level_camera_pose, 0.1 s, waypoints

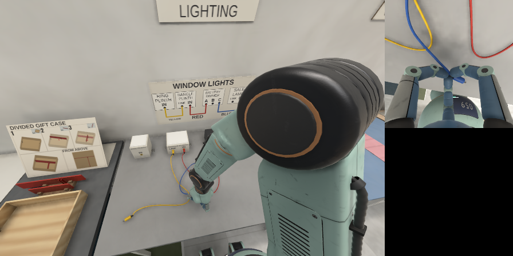R 40 661 212, 1 100 -1, 100 -1 -6, 4, tips 0 -9 131, 10 5 132, -8 3 132. Base. Head -9 43. Camera 704, 0 68 73, 100 0 0
R510665303501600499600499494004t500500500i500500500m500500500 B500500500 E500500

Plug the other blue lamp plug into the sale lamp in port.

R527663311503600498598497520000t500502499i496498498m504499498
